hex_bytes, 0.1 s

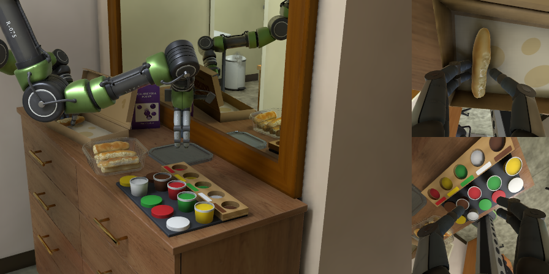R -54 489 1359, 0 100 0, 3 0 -100, 58, tips 0 -38 145, 12 37 146, -12 37 146. L -523 663 2015, 0 100 0, 70 0 -72, 32, tips 0 25 145, 12 -24 147, -12 -25 147. Base. Camera 1588, 1 34 94, 100 -2 0

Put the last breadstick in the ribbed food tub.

8008008008008008008A88008008008008008008008008007F88007FC800800800C3B8007CA8068008217F98008267FF800800800
